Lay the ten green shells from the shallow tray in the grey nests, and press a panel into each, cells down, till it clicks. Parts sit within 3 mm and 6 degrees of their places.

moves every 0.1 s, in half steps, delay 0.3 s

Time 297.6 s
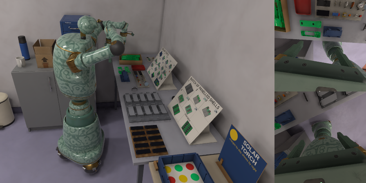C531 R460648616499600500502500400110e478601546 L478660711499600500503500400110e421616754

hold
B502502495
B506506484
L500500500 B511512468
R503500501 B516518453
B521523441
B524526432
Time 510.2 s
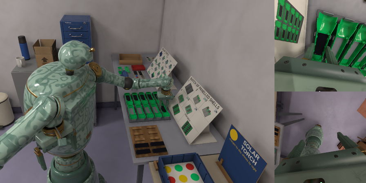C531 R442649374501600500436501423110e392632337 L564715557500600500402500481038e494675571

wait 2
L497498499500502500462
L499500498
L500508500
L500518500
L498522501
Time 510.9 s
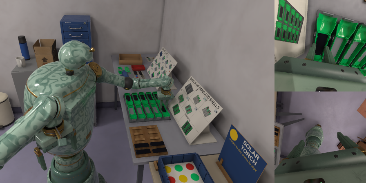C531 R442649374501600500436501423110e392632337 L564715556500600500402500482014e494675571

L498520501
L497518499
L497522499
hold
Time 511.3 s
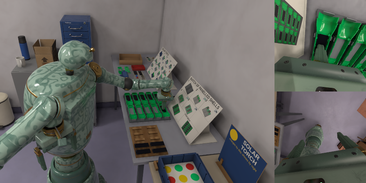C531 R442649374501600500436501423110e392632337 L564718556500600500402500482000e494676571

L497516499
L498490501
L498466501
L500462500
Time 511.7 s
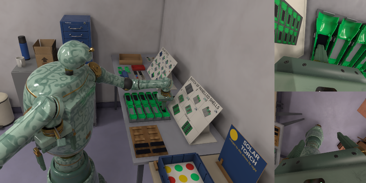C531 R441649374501600500436501423110e391632337 L564718556501600500402501482000e494676571

hold
hold
L500500500
L500498500500500500540
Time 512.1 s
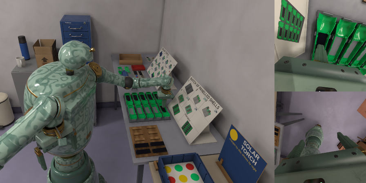C531 R442649374501600500436501423110e392632337 L564713556500600500402500482000e494674572

L499488498
L498478496500498500500
L494476481500490500500
L490478461500480500500e505498496
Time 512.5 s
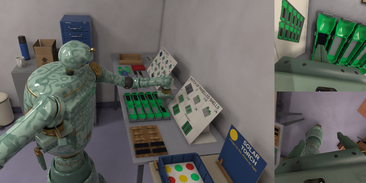C531 R442649374501600500436501423110e392632337 L564713556500600500402500482016e495674572

L485484435500468500500
L483490414500456500500
L478496396500446500500
L474498383497440499500
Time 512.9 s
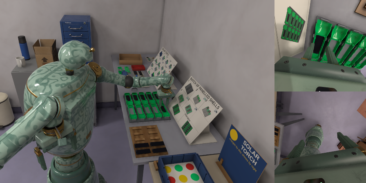C531 R442649374501600500436501423110e392632337 L562708551500600500404500472040e495672572

L472500377497438499500e523500462
L471500375498438501500e528500453
L473500375498438501500e532496447
L472500377498438501500e532492441
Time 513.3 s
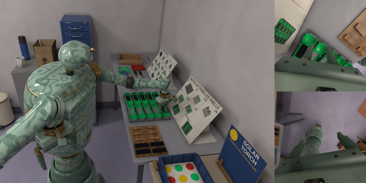C531 R442649374501600500436501423110e392632337 L557708529501600500422501437040e498671569

L472498377498436501500e531490435
L471498375498436501500e531490428
L472500377497438499500e528490421
L474500381497440499500e522490419
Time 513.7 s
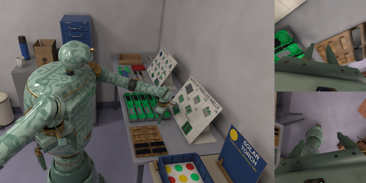C531 R442649374501600500436501423110e392632337 L551708503500600501457501410040e505670558

L476506397499448498500e514494425
L482516421500458500500e507502439
L490522450498474501500
L494522474497486499500
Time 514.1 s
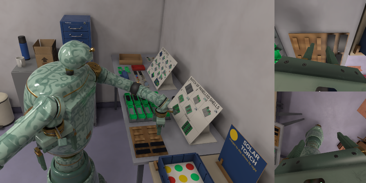C531 R442649374501600500436501423110e392632337 L546708478500600500500500400040e510668542

L496516491
L497510499
L501504502500500500500
L501500502
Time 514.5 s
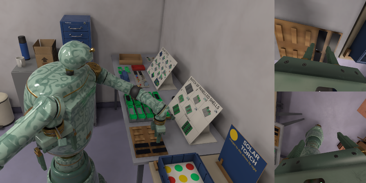C531 R442649374501600500436501423110e392632337 L543712469500600500517500401040e511669532

hold
hold
L503512501
L507524501
L507532501
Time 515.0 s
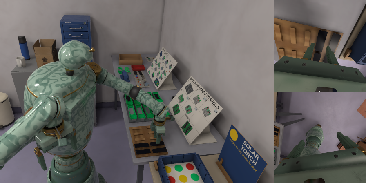C531 R442649374501600500436501423110e392632337 L543713469500600500517500401040e510670532

L505532502
L501526502
L500518500
L500510500
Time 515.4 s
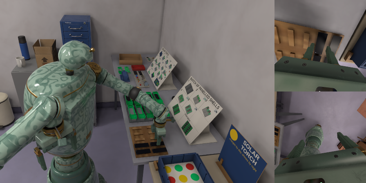C531 R442649374501600500436501423110e392632337 L545718469500600500517500401040e509672531

L500506500
hold
hold
hold
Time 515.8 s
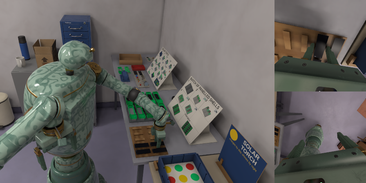C531 R442649374501600500436501423110e392632337 L545722469500600500517500401040e508674531

L498498501500498500487
hold
hold
hold
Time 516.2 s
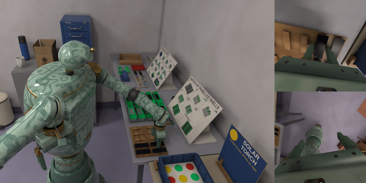C531 R442649374501600500436501423110e392632337 L545722469500600500517500401037e508674531

L500496500500500500493
L500490500500500500504
L500480500
L501466502
L500450511498506501500
L501436528500516500500
